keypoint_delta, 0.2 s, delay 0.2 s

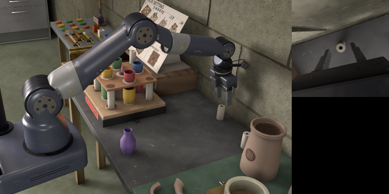R 328 666 1187, 17 98 8, 41 1 -91, 55. Base. Camera 760, 1 49 87, 100 -3 0

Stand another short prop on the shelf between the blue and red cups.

R500507500500500501500500501 B500500500
